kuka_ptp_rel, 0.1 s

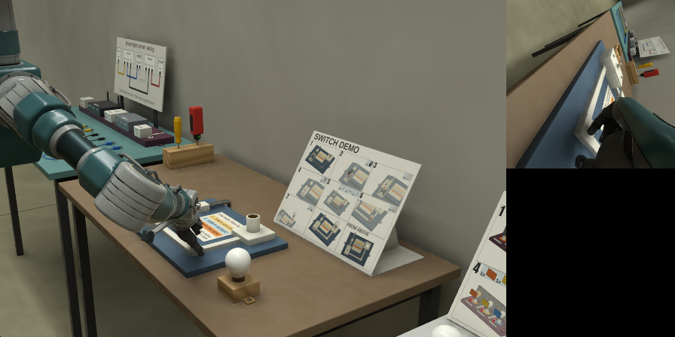R joints 35 69 -73 117 64 -22 -52, 424 -151 28, 49 0 -87, 3 100 2, 19, tips 15 22 124, 15 69 124, 6 43 74, -10 40 66, -21 39 60. Torso joints 777. Base. Camera -190 -1411 688, 51 81 -31, 85 -53 -1

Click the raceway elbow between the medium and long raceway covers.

PTP_REL {A1 0.07, A2 0.07, A3 0.03, A4 0.11, A5 0.07, A6 -0.08, A7 0.02}
GRIP(21.2)
